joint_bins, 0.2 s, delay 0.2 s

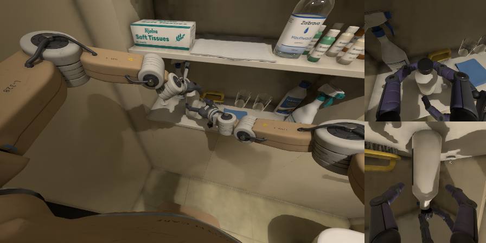R joints 80 5 -116 70 12 -28 7, 608 74 115, 76 59 -27, -62 79 0, 90, tips 0 -54 146, 0 52 147. L joints 102 20 -109 93 -37 -44 -132, 627 104 201, 87 -18 -45, -21 -98 0, 26, tips 0 22 145, 0 -21 146. Torso joints 515. Camera 99 20 523, 65 17 -74, 25 -97 0

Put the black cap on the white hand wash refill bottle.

126 121 129 113 126 135 129 182 128 128 128 128 128 128 128 128 128 128 128 128 128 24 128 128 128 128 128 128 128
